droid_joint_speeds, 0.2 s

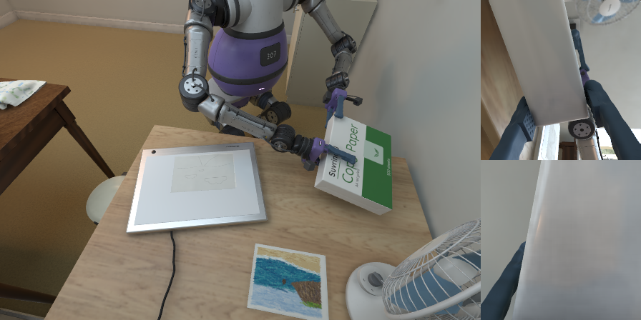R joints 64 37 -80 71 73 1 -91, 736 -166 717, 81 56 -20, -17 -11 -98, 51. L joints 46 24 -66 93 10 -12 142, 588 -50 732, 63 -77 -9, 21 5 98, 51. Torso joints 16. Camera 891 -686 1298, -49 36 -80, 58 82 1

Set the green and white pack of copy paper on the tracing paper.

[-1.09, 0.18, 1.66, 0.58, -0.62, -0.75, -0.31, 0.59, 0.05, -0.11, -0.12, 0.09, 0.06, -0.07, -0.04, 0.58, -0.003]
